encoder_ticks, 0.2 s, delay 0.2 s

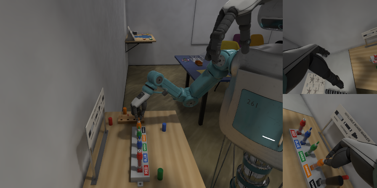R joints 9 30 22 119 36 -90 -1, 440 -415 962, 4 1 -100, 100 -3 4, 0, tips 15 37 125, 16 54 126, 6 45 65. L joints 123 7 -60 75 72 -115 61, 472 28 1383, 0 0 -100, -100 0 0, 96, tips 15 12 123, 21 -106 124, 4 -106 125. Torso joints 350. Base. Camera 834 252 1465, -48 -77 -43, -85 53 -1
2153,2389,2296,3397,2460,1025,2038,0,15,37,125,16,54,126,6,45,65,3448,2130,1369,2900,2867,741,2743,96,15,12,123,21,-106,124,4,-106,125,350,0,0,2048

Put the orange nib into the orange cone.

2154,2389,2296,3397,2460,1025,2038,3,15,32,125,16,58,126,6,45,65,3448,2130,1369,2900,2867,741,2743,96,15,12,123,21,-106,124,4,-106,125,350,0,0,2048
